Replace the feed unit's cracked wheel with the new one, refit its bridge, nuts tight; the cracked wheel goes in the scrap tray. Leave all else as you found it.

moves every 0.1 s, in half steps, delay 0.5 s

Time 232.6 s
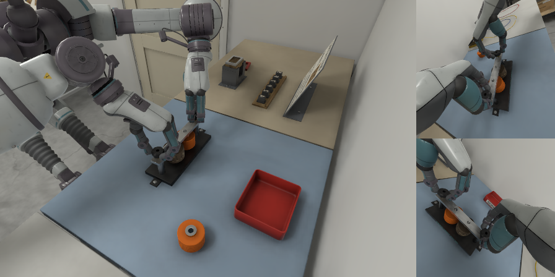C543 R467607355499600499600501491022t520537653i534580654m509579654e351569287 L489605395500600501475499597022t521464653i534421655m509421654e487579531

R499500498502420499500e546560513 L499500498501418498500e515480420
R499500498502412499500e573588526 L499500498504410499500
R499502496500402500500 L499500498504402499500
R501500498500426500500 L498498499503426497500e507482414
R500498500499466502500 L498498501503468497500e500472460
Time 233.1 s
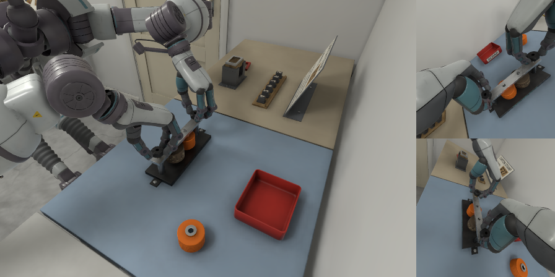C543 R466607354500600499574501567022t520537653i534580655m509580654e349575287 L488605395499600499412500547022t521464653i534421655m509421654e490575521

R496494501 L498492501e499470490
R498494501 L498492501e499476496
Rt503514496 L500498500502500501500e499484498
Rt503510498i498493498m500493498 Le499492498
R500498500
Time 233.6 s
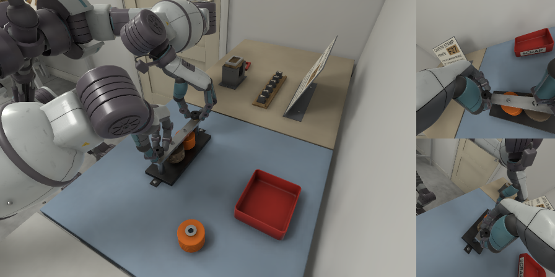C543 R467607354501600501524499597022t519537653i534579655m509580654e365588292 L488606394500600499400500491022t521464653i534422654m509421654e493570502

Rm500494498
hold
hold
R504486499 L501486502e497472505
R511474495 L503474510e495448516
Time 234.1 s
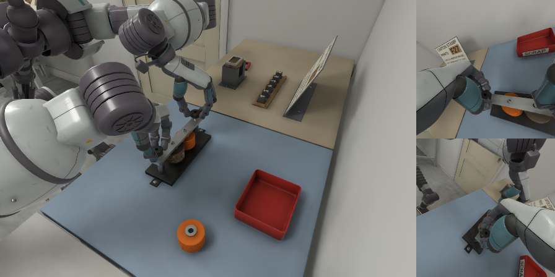C543 R466606354500600500524500597023t520536653i534579655m509579654e365587293 L488605394500600500400500491022t521464653i534421654m509421654e492566501

R533478484 L507476536e488434543
R556496470e520492511 L513494563e484438576
R576504462e554494525 L520504580e476436597
R582518460t501513497i499493498m500494498e562504531 L520520586e474460600
R573534465t501515496i499492498m500493498e548506527 L515534571e483494581
